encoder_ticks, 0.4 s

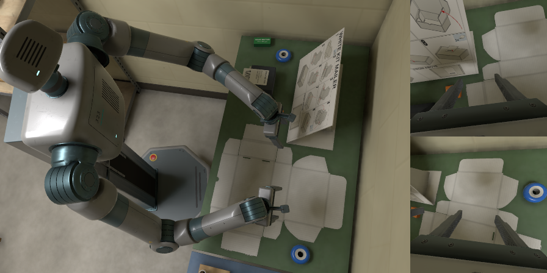R joints 16 16 -9 100 28 -91 29, 617 -233 106, 32 23 -92, -21 -93 -30, 98. L joints 42 13 -56 82 32 -85 36, 667 44 104, 25 -7 -97, -26 -97 0, 95. Torso joints 912. Camera 573 -472 1483, -15 36 -92, 98 -3 -17
2228,2227,1942,3181,2365,1015,2377,98,2529,2195,1410,2978,2412,1078,2453,95,912

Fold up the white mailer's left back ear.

2219,2223,1939,3148,2361,1052,2363,31,2519,2188,1405,2944,2403,1111,2444,27,912
